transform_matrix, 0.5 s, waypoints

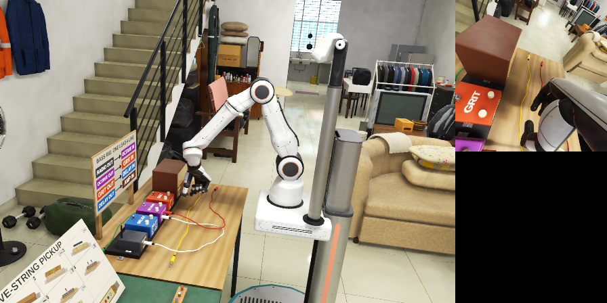R 531 -49 104, 19 20 -96, -30 -92 -25, 13, tips 24 42 155, 24 91 157, 9 62 105, -14 57 94, -30 56 85. Base. Camera 131 1516 910, 13 -94 -33, -98 -16 6
matrix: 0.935 -0.296 0.193 0.531 -0.333 -0.922 0.197 -0.049 0.120 -0.249 -0.961 0.104; gripper: 0.013; thumb: 0.024 0.042 0.155; index: 0.024 0.091 0.157; middle: 0.009 0.062 0.105; ring: -0.014 0.057 0.094; little: -0.030 0.056 0.085
base: 0.000 0.000 0.000

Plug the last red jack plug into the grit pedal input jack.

matrix: 0.611 -0.773 0.173 0.508 -0.784 -0.621 -0.004 -0.171 0.111 -0.133 -0.985 0.104; middle: 0.008 0.062 0.105
